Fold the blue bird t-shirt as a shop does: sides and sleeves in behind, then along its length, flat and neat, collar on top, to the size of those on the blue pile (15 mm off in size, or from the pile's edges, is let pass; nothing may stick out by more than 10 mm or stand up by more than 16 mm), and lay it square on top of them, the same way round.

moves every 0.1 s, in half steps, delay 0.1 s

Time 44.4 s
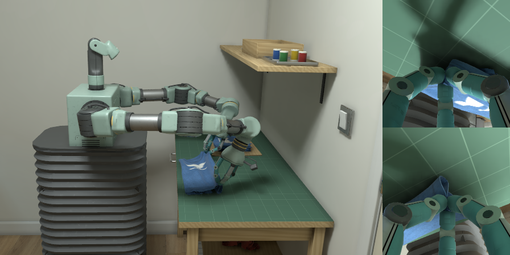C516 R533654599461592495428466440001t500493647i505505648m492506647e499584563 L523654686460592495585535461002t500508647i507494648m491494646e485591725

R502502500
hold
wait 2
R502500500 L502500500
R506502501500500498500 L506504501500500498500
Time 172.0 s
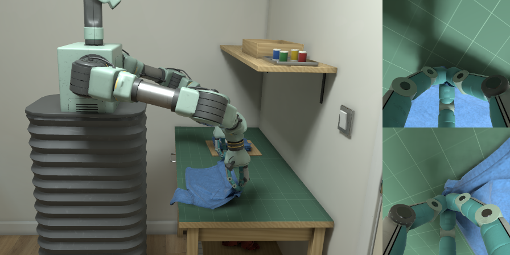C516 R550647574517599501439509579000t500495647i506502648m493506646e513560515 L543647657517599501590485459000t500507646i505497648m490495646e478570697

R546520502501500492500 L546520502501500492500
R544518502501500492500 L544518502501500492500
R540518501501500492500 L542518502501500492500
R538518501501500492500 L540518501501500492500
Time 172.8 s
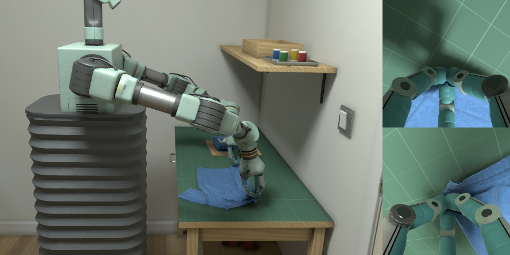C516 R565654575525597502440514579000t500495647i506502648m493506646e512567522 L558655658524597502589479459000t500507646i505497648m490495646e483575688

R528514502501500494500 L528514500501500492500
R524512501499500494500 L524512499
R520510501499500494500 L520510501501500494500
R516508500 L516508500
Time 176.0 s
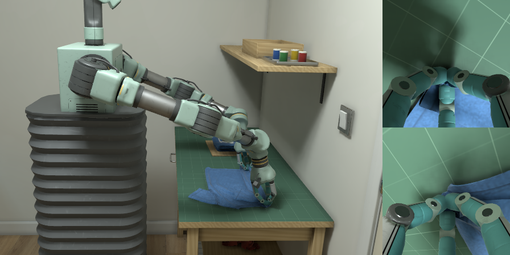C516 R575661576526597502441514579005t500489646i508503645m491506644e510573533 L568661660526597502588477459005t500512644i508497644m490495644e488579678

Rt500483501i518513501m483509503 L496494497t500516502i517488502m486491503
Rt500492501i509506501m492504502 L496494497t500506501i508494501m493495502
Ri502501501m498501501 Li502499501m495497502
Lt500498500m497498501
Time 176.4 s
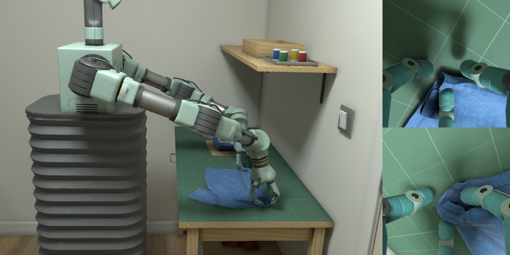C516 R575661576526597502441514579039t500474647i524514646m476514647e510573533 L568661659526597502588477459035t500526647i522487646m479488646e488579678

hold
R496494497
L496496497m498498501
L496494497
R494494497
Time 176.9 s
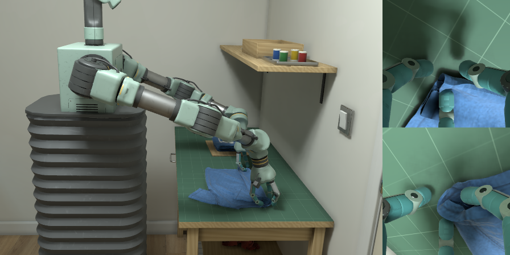C516 R575660576526597502441514579037t500473647i523513647m477513647e510573533 L568661659526597502588477459033t500524647i521488647m479488646e488579678

L498494500
R496494497
R496494497 L498494500
L496494497m499499501
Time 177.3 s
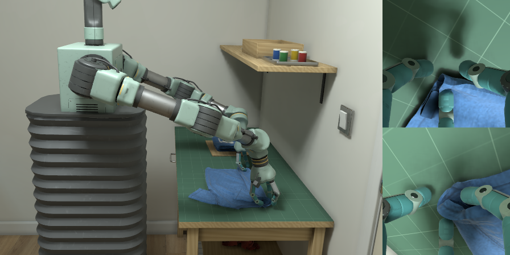C516 R575660575526597502441515579037t500473647i523513647m477513647e510573532 L568661660526597502588477459034t500524647i521488647m478487647e488579678

R496492499 L496492497
R496490497 L496490497
R496484497 L498484500500502500500m501500500
R497478495500502502500 L498478500500502502500
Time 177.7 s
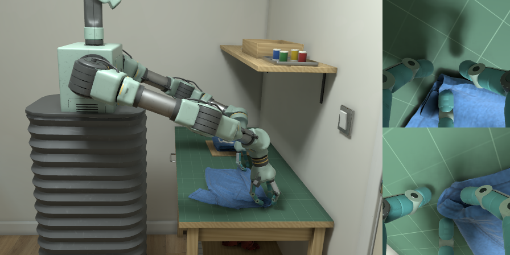C516 R575659575526597502441514579037t500473647i523513647m477513647e511572532 L568660660526597502588477458034t500524647i521488647m477487647e488578679

R499472496 L498472498m501501499
R499466496501502504500 L498466498499504504500m501501499
R498462498501504504500 L498462498501504504500
R498458498501504504500 L500458498501504504500
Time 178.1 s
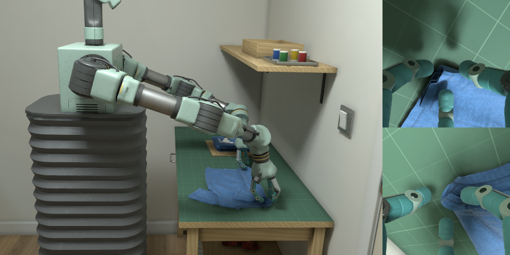C516 R575655575524597501442513580037t500473647i523513647m477513647e512569531 L568656660524597501588479457033t500524647i521488647m479487647e489575680

R498456498501506504500 L498458498501504504500
R496460497501506504500 L498458498501506504500
R492464499501508506500 L494462497501508506500
R479468503501512506500 L484466496501512508500
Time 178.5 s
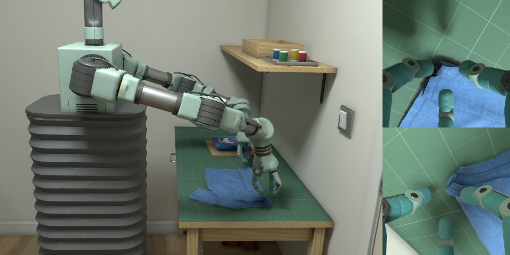C516 R575649575522598501444511582037t500473647i523513647m477513647e513565530 L568649660522598502587481454033t500524647i521488647m479487646e490571681

R460468509503516508500 L470468496501514508500
R435472515503520510500 L452472495503516510500
R416472523503520510500 L436472493503518508500
R397476530503522510500 L424476492503518510500
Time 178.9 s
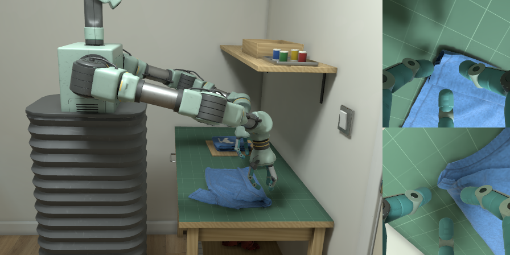C516 R568644577517599501452507587037t500473647i523513647m477513647e514561526 L563644659517599501584486447033t500524647i521488647m479487646e488567686

R388478533503522510500e502478482 L416478493501518510500
R386484535503520510500 L417482491501518510500
R389490531503520510500 L418488491501518510500
R395496530501522510500 L424494492503518510500
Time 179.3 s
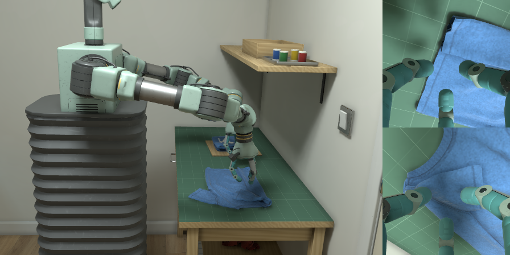C516 R550641583511599501463504593037t500473647i523513647m477513647e514557523 L549641658512599500578491438033t500524647i521488647m479487646e483564694

R399498529501524508500 L428498492501518508500
R403500529501524508500 L430500492501518508500
R401502529501524506500 L431502490501518506500
R401506527501526506500 L430506492501518506500
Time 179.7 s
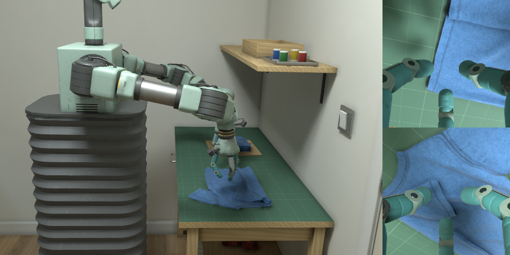C516 R533641588507600500476502597037t500473647i523513647m477513647e514559524 L537641657507600500571495430033t500524647i521488647m479487646e478563699

R399510527501526506500 L431508490501518506500
R406512525501524506500 L435510491499518506500
R412512524501520506500 L441512490499516506500
R422512522501518506500 L448512493499514506500
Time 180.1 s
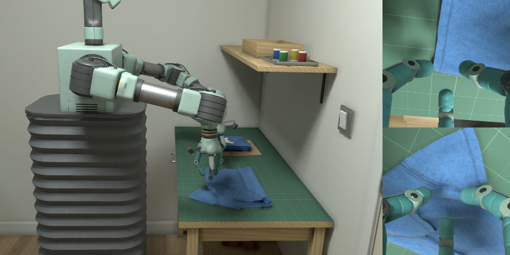C516 R516643593503600500490501600037t500473647i523513647m477513647e513564527 L526643656504600500563498423033t500524647i521488647m479487646e474563703

R435512517501516504500 L456512494501512504500
R448510513499512504500 L464508495501510504500
R460508509500508502500 L472506496
L482502496500504502500
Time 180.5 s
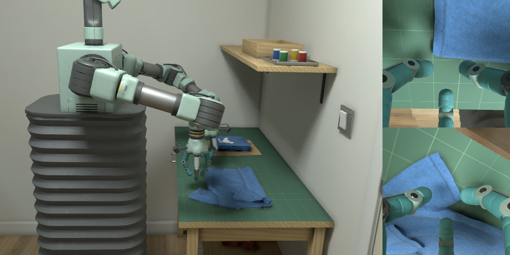C516 R505645597501600500499500600037t500473647i523513647m477513647e512568530 L518646655501600500558499418033t500524647i521488647m479487646e472564704

R488500500
R496498497500502500500
hold
hold
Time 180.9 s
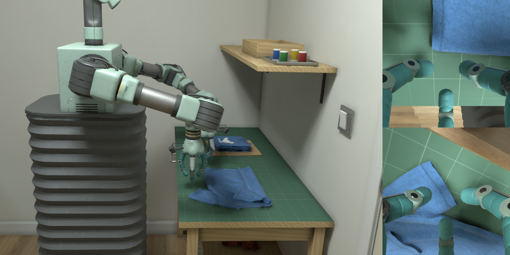C516 R503646597500600499501501600037t500473647i523513647m477513647e512569530 L517646655500600500557500418033t500524647i521488647m479487646e472564705

R498498498500494500500
R498498498500486500500 L498498498
R500498498500476500500 L499500496
R501498496500468500500 L499500496500502500500
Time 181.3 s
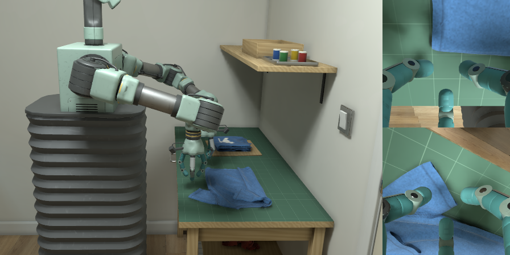C516 R503646597500600499495501600037t500473647i523513647m477513647e512568530 L517646655500600500557499418033t500524647i521488647m479487646e472564705

R501498496502460500500 L499500494
R499500496502456500500 L501502494
R499500496500454500500e505480507 L499502494
R501500496500454500500 L499504494500502500500
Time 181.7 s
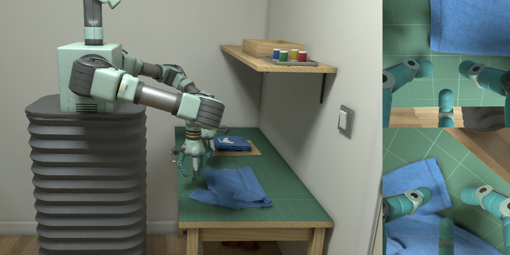C516 R503646597500600500470500595037t500473647i523513647m477513647e512566530 L517647654500600500556499417033t500524647i521488647m479487646e473565704

R500500498500454500500 L499504494
R499502496500454500500 L499504494
R501504496500452500500 L499504494500502500500
R501504496500452500500 L499504494
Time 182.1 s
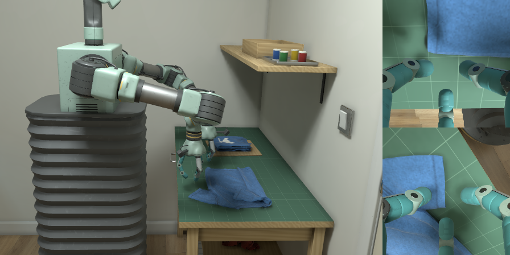C516 R504647596500600500448500586037t500473647i523513647m477513647e513563531 L517648653500600499555499417033t500524647i521488647m479487646e473566703

R500504498500454500500 L499506494
R499504496500454500500 L501506494500502500500
R499506496500454500500 L501508496
R499506496500454500500 L499508496
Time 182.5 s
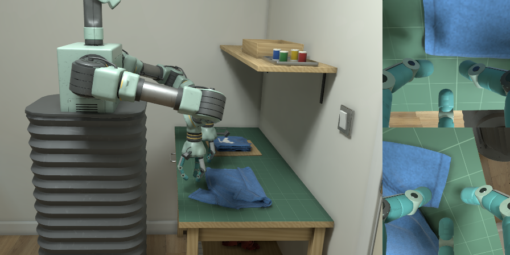C516 R504648596500600500426500568037t500473647i523513647m477513647e514561532 L518650653500600499554499416033t500524647i521488647m479487646e474567703

R501506496500454500500 L497508495502502498500
R501506496500454500500 L499506494
R501508496500454500500 L499506494500502498500
R499508496500454500500 L499508496500502500500
